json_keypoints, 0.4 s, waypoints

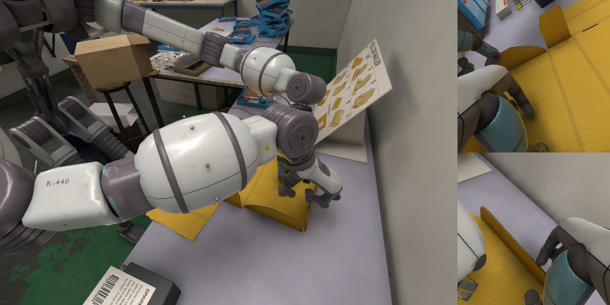R 896 -72 57, -17 -5 -98, 97 17 -18, 26, tips 24 25 133, 25 90 133, 8 54 93. L 830 58 17, -1 8 -100, -8 99 8, 29, tips 23 -23 151, 23 -88 146, 9 -56 78. Base. Camera 845 -413 533, -29 66 -70, 93 36 -5
{"right": {"points": [917.2, -66.2, 175.4, 874.0, -75.8, 61.5, 918.8, -68.0, 53.2], "thumb": [24.0, 25.2, 133.1], "index": [25.0, 89.6, 133.4], "middle": [8.4, 54.1, 93.1]}, "left": {"points": [830.5, 48.2, 136.6, 827.7, 82.8, 19.2, 831.6, 33.9, 15.0], "thumb": [23.4, -22.5, 150.5], "index": [23.4, -88.1, 145.9], "middle": [8.8, -56.1, 78.4]}, "base": [0.0, 0.0, 0.000]}

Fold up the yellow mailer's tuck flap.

{"right": {"points": [874.3, -65.1, 139.6, 842.1, -76.3, 22.4, 884.3, -62.9, 18.0], "thumb": [24.2, 25.5, 133.5], "index": [25.0, 86.5, 133.4], "middle": [8.4, 54.0, 92.9]}, "left": {"points": [830.0, 52.9, 112.6, 826.9, 88.6, -5.0, 831.0, 35.0, -9.1], "thumb": [22.5, -21.0, 151.5], "index": [22.4, -94.1, 147.9], "middle": [8.9, -55.2, 79.1]}, "base": [0.1, 0.0, 0.000]}
